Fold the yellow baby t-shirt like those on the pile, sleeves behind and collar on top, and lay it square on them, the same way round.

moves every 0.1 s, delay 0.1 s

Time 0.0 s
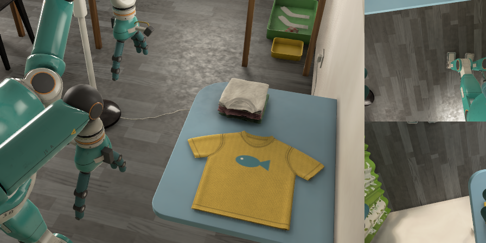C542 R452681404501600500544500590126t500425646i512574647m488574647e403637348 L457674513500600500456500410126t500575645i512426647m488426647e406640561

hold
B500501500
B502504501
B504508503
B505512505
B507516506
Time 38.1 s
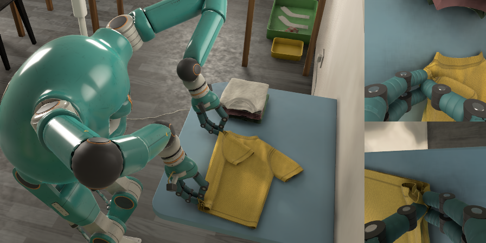C542 R508736441542590488413544523000t500493646i512505646m488506647e458647388 L527736511543590489587456477000t500504644i512494647m488495646e524654582

Rt500480500i500521500m500520500 Lt500523502i500480500m500479500
Ri500516501m500516501 Lm500484501
Rt500493501i500507501m500507501 L500500499t500506501i500493501m500493501
Rt500499500 Li500498500
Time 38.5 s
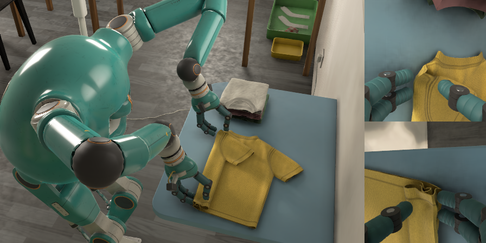C542 R508736441542590488413544523034t500474645i512525646m488525646e458647388 L527736511543590489587456477034t500526645i512475646m488475646e524654582

hold
Rt500501500i500499500m500499500 Li500501500m500501500
hold
hold
R500499500 L500499500
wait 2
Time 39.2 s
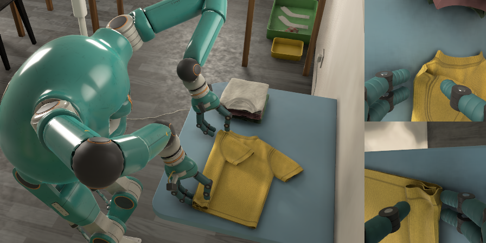C542 R508736441542590488413544523034t500474645i512525647m488525647e458647388 L527736511543590489587456477034t500526646i512475647m488475647e524654581

L500499500
R500499500
L500499500
R500498500 L500499500
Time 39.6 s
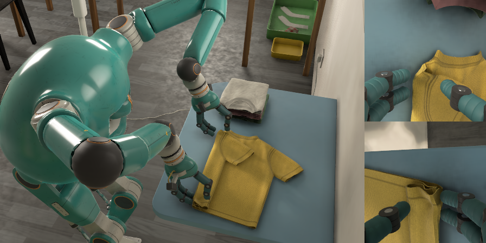C542 R508736441542590488413544523034t500474645i512525647m488525647e458647388 L527736511543590489587456477034t500526646i512475647m488475647e524654582

R500498500 L499498500500500501500
R500496500501500501500 L499496500
R499494501501500502500 L500494500501500501500
R499493501 L499492500501500502500
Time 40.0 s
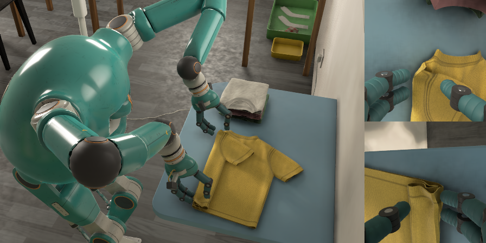C542 R508734441541591489413542524034t500474645i512525647m488525647e457646388 L527734511541590489587457477034t500526646i512475647m488475647e523653582

R500491500500500501500 L499491500
R500490500500500502500 L500490500500500502500
R501488499501500504500 L502488500501500503500
R504486498502500505500 L503486499502500505500e495489503
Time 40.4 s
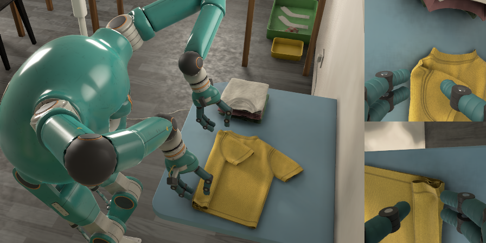C542 R508730441538592490411539524034t500474645i512525647m488525647e454644387 L526730511538592490589460477034t500526646i512475647m488475647e522651584

R506483498502500506500 L506483498502500506500
R508481498501500506500 L508481498502500506500
R509482498501500506500e499501499 L509482498502500506500
R509483498502500506500e500503499 L509482497502500506500
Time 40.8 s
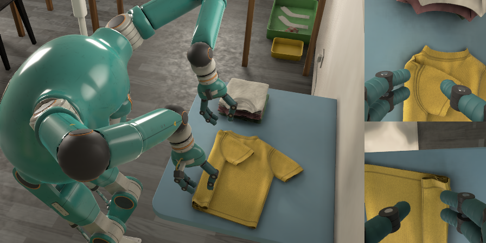C542 R510723440531595491409532525034t500474645i512525647m488525647e453641388 L529723510531595492592468476034t500526646i512475647m488475647e520647585

R509485497502500506500 L510484497502500506500
R511485497502500506500 L510486497501500506500
R512487497502500506500 L511487497501500506500
R512488497501500506500 L512488497502500506500
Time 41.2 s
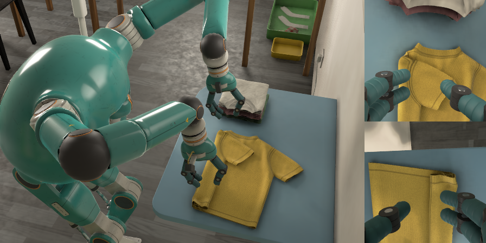C542 R514716439522597495406522525034t500474645i512525647m488525647e453642388 L533716509522597494594478475034t500526646i512475647m488475647e519646585

R513488496501500506500 L514488497502500506500
R514489496502500506500 L514489496502500505500
R515490496502500506500 L515490496502500505500
R515491496501500505500 L515492496502500506500
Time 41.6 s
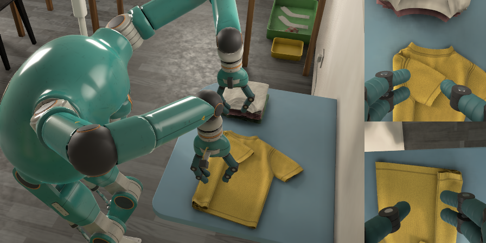C542 R520711438511599497404512526034t500474645i512525647m488525647e458641391 L539711507512599497596488474034t500526646i512475647m488475647e520646582

R510495497500500503500 L509495497
L503499499
R500500500500500500500
hold
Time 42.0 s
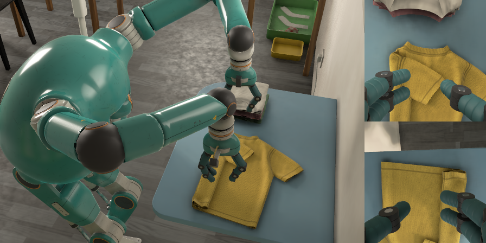C542 R523709437509600498404509526034t500474645i512525647m488525647e460641392 L541709506508600498596491474034t500526646i512475647m488475647e521647580

R500500500 B501500500
B510500500
B524500500
B535500500
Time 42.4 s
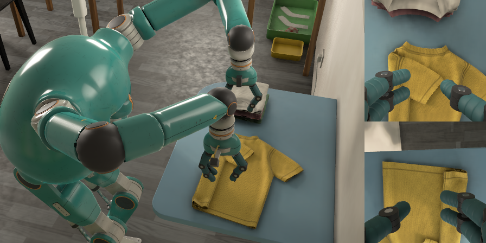C542 R524709437509600498404509526034t500474645i512525647m488525647e461641392 L543709506509600498596491474034t500526646i512475647m488475647e522647580

B537500500
B526500500
hold
hold
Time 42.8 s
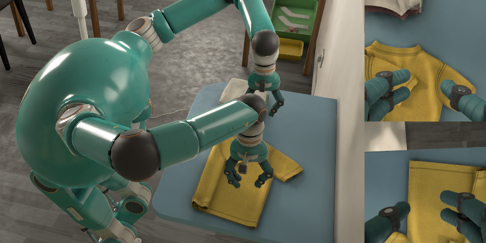C542 R539710433508600498404508526034t500474645i512525647m488525647e475641388 L558710502508600498596492474034t500526646i512475647m488475647e536647576

hold
hold
hold
L501500500
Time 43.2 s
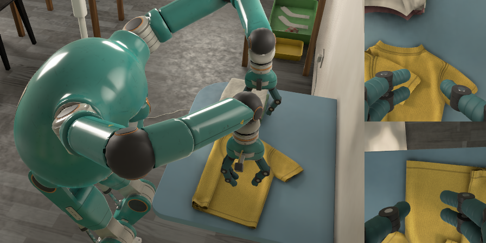C542 R537709433509600498404509526034t500474645i512525647m488525647e474641388 L556710503509600498596491474034t500526646i512475647m488475647e535646576

hold
hold
hold
R504503497500501501500t500502500i500497500m500497500 L509503487500501501500t500497500i500502500m500503500
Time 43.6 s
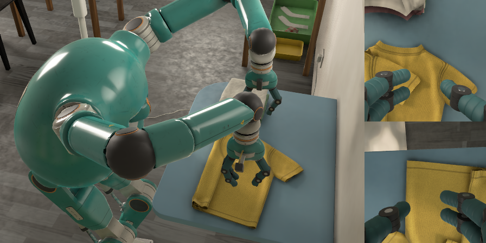C542 R537709433509600498404509526034t500474645i512525647m488525647e474641388 L556709503509600498596491474034t500526646i512475647m488475647e535646576

R506505495500502501500i500497499m500498499 L516505475501502501500t500496499m500503499
R508506494501502502500t500506499i500494499m500495499 L518507469501502502500t500498500i500502500m500502500
R507506494501502502500t500501500i500498500m500498500 L518506470500502501500
R507507495500502501500t500504499i500496499m500496499 L517507473500502501500
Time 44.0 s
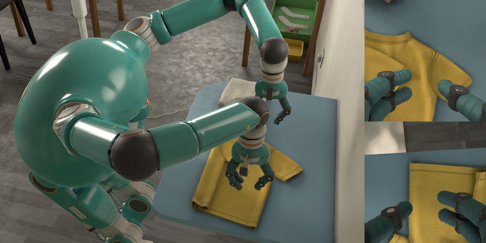C542 R540712431506600499404506529026t500478645i512521646m488521646e477643389 L563712491506600498596494471029t500523646i512477647m488477647e539650563

R506508496500502501500t500498501i500502501m500501501 L516508475500502501500
R506508496501502502500 L515509477500502501500
R505509495501503502500 L515509479501502501500
R505509496t500499500i500501500m500501500 L514509480501502501500
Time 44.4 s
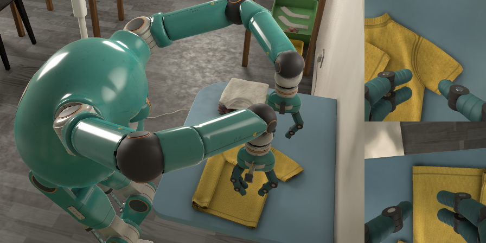C542 R543715429503600499405504532028t500477646i512522647m488522647e479645389 L570715481503600499595496468029t500524646i512477647m488477647e540655550

R505509496500502501500 L512509482500502501500
R505510497500502502500 L512510485500503501500
R504510498500502502500 L512510488500503501500
R503510498501502501500 L510510491501502501500
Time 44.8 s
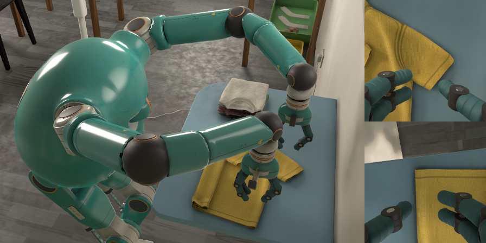C542 R545719428501600499406501535029t500476645i512522647m488522647e482647390 L576719474501600500593499464029t500524646i512477647m488477647e540660540

R502510498501502501500e504502502 L509511493501502501500
R502511499501502502500 L508511494501501501500
R503511499 L508511496500500501500
R502513499500500502500 L507513497500500501500
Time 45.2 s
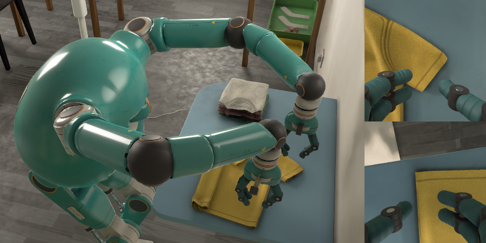C542 R546724427499600501407499537029t500476645i512522647m488522647e483649391 L579724472499600501593501463029t500524646i512477647m488477647e539664533

R502513499501500502500 L507514498500500501500
R502514499501500502500 L506514498501500502500
R501514499501500502500 L505514498
R501515500501500502500 L503515498501500501500
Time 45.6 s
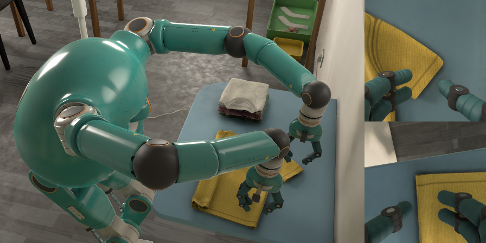C542 R546730427495600502407495537029t500476645i512522647m488522647e486652391 L582730471496600501593504463029t500524646i512477647m488477647e538670529

R501514500501500502500 L503514499501500501500
R500509500 L502509499
hold
L500500500
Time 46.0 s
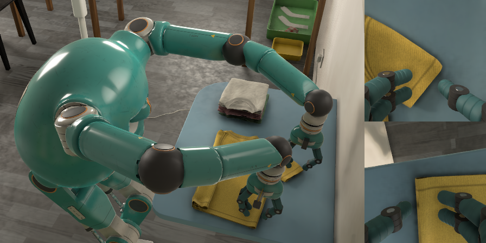C542 R547734427493600503407493537029t500476645i512522647m488522647e487655391 L583734470495600502593505463029t500524646i512477647m488477647e538673526

hold
R500501500 L500501500
R499505500e501498502 L500505500
R498508500 L500510500
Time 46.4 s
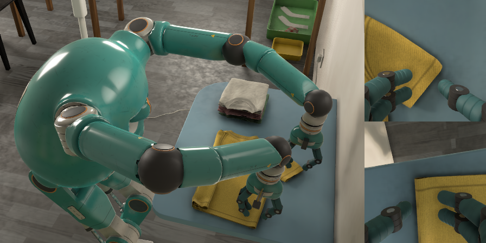C542 R546735427493600503407493537029t500476645i512522647m488522647e487654392 L583735471495600502593505463029t500524646i512477647m488477647e538673526

R498509500 L500511500
R499508500 L500510500
R499507500 L500508500
R500506500 L500506500
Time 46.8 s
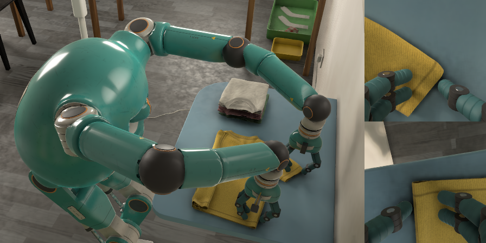C542 R546738427493600503407493537029t500476645i512522647m488522647e488656391 L583739471495600502593505463029t500524646i512477647m488477647e538675526

R500505500 L500504500
R500503500 L500504500
R500503500
hold
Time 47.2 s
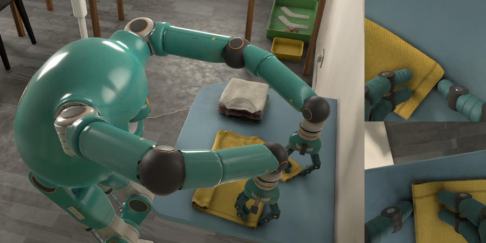C542 R546739427494600502407494537028t500477645i512522647m488522647e488656391 L583740470496600502593505463029t500523645i512477647m488477647e538676526

hold
Rt500499501
Rt500500501i500498500m500498500 Lt500499500i500502500m500502500
R499503500t500504501i500494500m500495500 L499503501t500495500i500505500m500506500
R497503501
R496503502t500505500i500494500m500495500 L498503501500500501500t500495500i500505500m500506500
R495503502t500506500i500494500m500495500 L498503501t500495500i500505500m500506500
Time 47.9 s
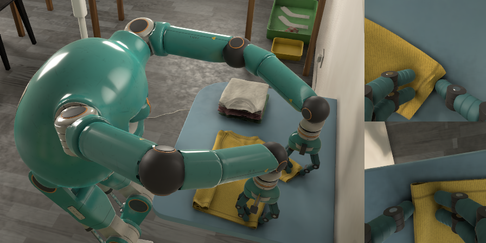C542 R546739427495600502407494537021t500480646i512517647m488518647e488656391 L582740471496600502593505463020t500519645i512482647m488482647e539675527

R496503501t500506500i500494500m500495500 L498503501t500495500i500505500m500506500
R497503500t500505500i500494500m500495500 Lt500495500i500505500m500506500
R497503500t500506500i500494500m500495500 L499503500t500495500i500505500m500506500
R497503500t500506500i500494500m500495500 L499503500t500495500i500505500m500506500
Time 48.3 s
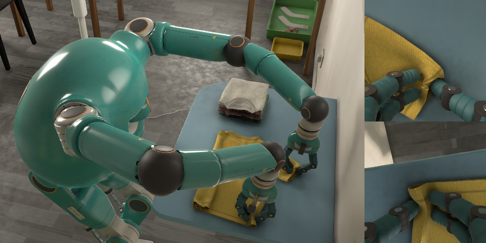C542 R544739428494600502407494537008t500486646i512510647m488512647e487656391 L582740471495600502593505463009t500514645i512487647m488488647e539675528

R497502500t500505500i500494500m500495500 Lt500495500i500505500m500505500
R498502500t500505500i500494500m500495500 Lt500495500i500505500m500505500
Rt500506500i500494500m500495500 Lt500495500i500505500m500505500
Ri500494499m500494499 Lt500495500i500505500m500505500
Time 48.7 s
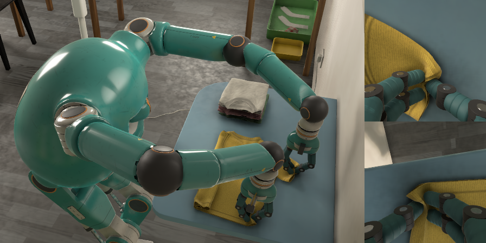C542 R544739428494600503407494537000t500490646i512506648m488508647e487656391 L581740471495600502593505463000t500509646i512492647m488493647e539675528

Rt500507499i500497499m500494500 Lt500494500i500505500m500505500
Rt500505498i500496498m500498499 Lt500493500i500506500m500503500
Rt500514493i500488494m500490495 Lt500496498i500505499m500503499
Rt500523487i500480490m500483491 Lt500486493i500511495m500512495
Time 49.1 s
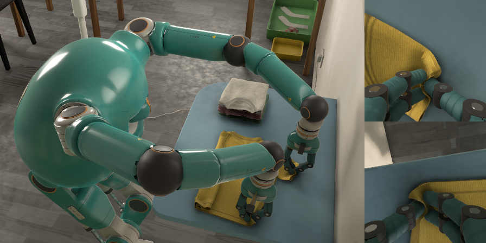C542 R544739428494600503407494537000t500492647i512505648m488505647e487656391 L581739471495600502593505463000t500507647i512494648m488494648e539675528

Rt500527484i500477488m500480489 Lt500477487i500518491m500519491
Rt500527484 Lt500472483i500522488m500523488
Li500521489
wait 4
R499500500499500500500 L500498501500500499500
R499497500499500499500 L498493502499500498500
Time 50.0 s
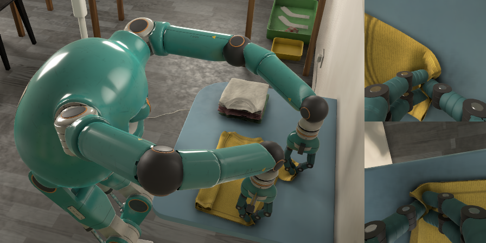C542 R544739428494600503407493537000t500492646i512505647m488504646e487656391 L581740471495600502593505463000t500506646i512495647m488497647e539675528

R499495500499500498500 L497489502499500498500
R498495501499500497500 L496487501499500498500
R498495501499500497500 L495487501499500497500t500474484
R498494501499500497500 L495486502499500497500
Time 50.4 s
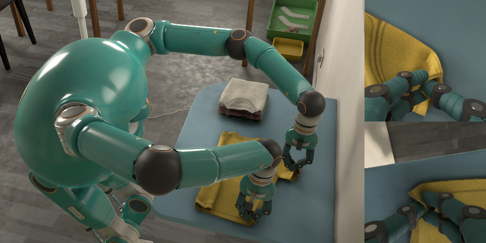C542 R543737428497600501407497537000t500492646i512504647m488504646e486654390 L580736472498600501593502463000t500505646i512496647m488497647e540671532

R498493501499500496500 L493486503499500497500
R497494501499500496500 L492485504498500497500
R496494501498500497500 L491484504498500497500e501483515
R496493501498500497500 L490485504498500497500e499482514
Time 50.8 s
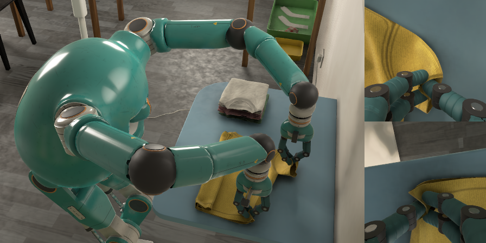C542 R542735428502600499407502537000t500492646i512504647m488504646e483652389 L577729473503600499593497463000t500505646i512496647m488498647e541665539

R496493502499500496500 L488485505499500497500
R495495502499500496500 L487487506499500497500
R495494503498500495500 L486485505498500496500
R495494503498500495500 L484487506498500496500
